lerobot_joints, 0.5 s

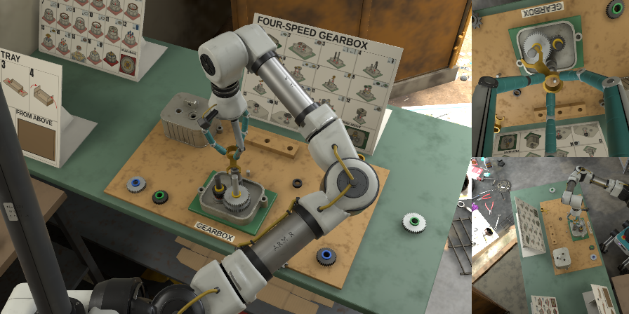R joints 131 58 -87 95 -75 112 -165, 553 -279 182, 0 -1 -100, 91 42 -1, 26, tips 0 -16 198, 19 11 199, -18 11 199. Torso joints 143. Base. Camera -277 -378 1157, 64 7 -77, 3 -100 -7
{"j1.pos": 130.7, "j2.pos": 57.8, "j3.pos": -87.2, "j4.pos": 94.9, "j5.pos": -75.4, "j6.pos": 111.7, "j7.pos": -164.9, "grip.pos": 15, "thumb_x.pos": 0.0, "thumb_y.pos": -15.5, "thumb_z.pos": 198.3, "index_x.pos": 18.6, "index_y.pos": 11.2, "index_z.pos": 199.2, "middle_x.pos": -17.9, "middle_y.pos": 11.2, "middle_z.pos": 198.7, "t1.pos": 142.8, "forward.pos": 0.0, "left.pos": 0.0, "turn_left.pos": 0.0}

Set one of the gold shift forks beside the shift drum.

{"j1.pos": 133.9, "j2.pos": 58.5, "j3.pos": -92.7, "j4.pos": 95.8, "j5.pos": -74.0, "j6.pos": 108.4, "j7.pos": -165.3, "grip.pos": 6, "thumb_x.pos": 0.0, "thumb_y.pos": -0.5, "thumb_z.pos": 193.3, "index_x.pos": -7.4, "index_y.pos": -1.8, "index_z.pos": 188.3, "middle_x.pos": 6.8, "middle_y.pos": -0.3, "middle_z.pos": 189.2, "t1.pos": 143.1, "forward.pos": 0.1, "left.pos": 0.0, "turn_left.pos": 0.0}
